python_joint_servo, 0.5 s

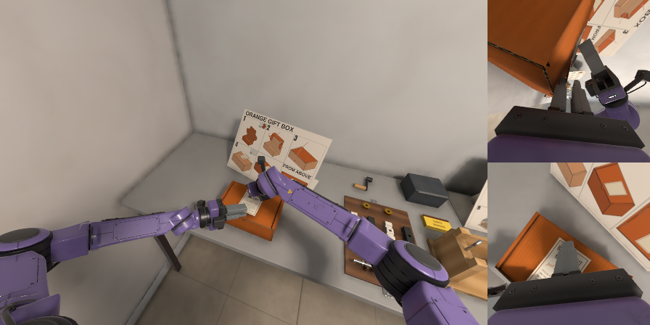R joints 69 8 102 73 30 72 13, 621 92 101, 48 32 -82, 56 -83 0, 0. L joints 53 65 94 108 31 -18 141, 522 117 102, 53 -83 -18, 26 -5 96, 14. Torso joints 779. Base. Camera 131 19 683, 73 17 -66, 23 -97 0
right.servo_j([1.201, 0.142, 1.772, 1.273, 0.515, 1.250, 0.228])
right.gripper.move(0.000)
left.servo_j([0.919, 1.130, 1.633, 1.881, 0.538, -0.319, 2.459])
left.gripper.move(0.014)
torso.move(0.779)
base.move(0.000, 0.000, 0.000)

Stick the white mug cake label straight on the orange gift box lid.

right.servo_j([1.197, 0.137, 1.771, 1.261, 0.518, 1.245, 0.225])
left.servo_j([0.831, 1.203, 1.710, 1.981, 0.520, -0.291, 2.436])
